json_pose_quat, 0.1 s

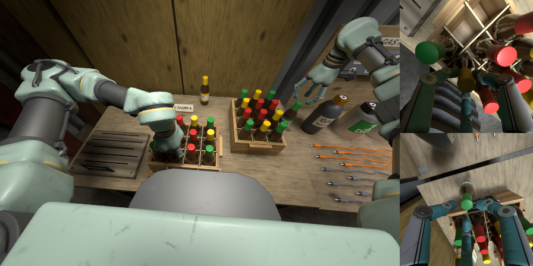R 610 -432 225, 1 0 -100, -70 71 0, 42, tips 0 -29 146, 25 14 147, -25 15 147. L 330 120 180, 12 2 -99, 97 -23 11, 25, tips 0 21 146, 21 -12 146, -14 -9 145. Base. Camera 97 4 628, 57 4 -82, 7 -100 0
{"right": {"position": [0.610, -0.432, 0.225], "rotation": [0.002, -0.380, 0.925, -0.002], "gripper": 0.042, "thumb": [0.000, -0.029, 0.146], "index": [0.025, 0.014, 0.147], "middle": [-0.025, 0.015, 0.147]}, "left": {"position": [0.330, 0.120, 0.180], "rotation": [0.029, 0.784, 0.618, 0.052], "gripper": 0.025, "thumb": [0.000, 0.021, 0.146], "index": [0.021, -0.012, 0.146], "middle": [-0.014, -0.009, 0.145]}, "base": [0.000, 0.000, 0.000]}

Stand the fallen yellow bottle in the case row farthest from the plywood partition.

{"right": {"position": [0.611, -0.432, 0.225], "index": [0.025, 0.015, 0.146], "middle": [-0.025, 0.014, 0.147]}, "left": {"position": [0.330, 0.120, 0.197], "rotation": [0.030, 0.784, 0.618, 0.051], "gripper": 0.033, "thumb": [0.000, 0.027, 0.145], "index": [0.026, -0.014, 0.146], "middle": [-0.021, -0.013, 0.145]}}
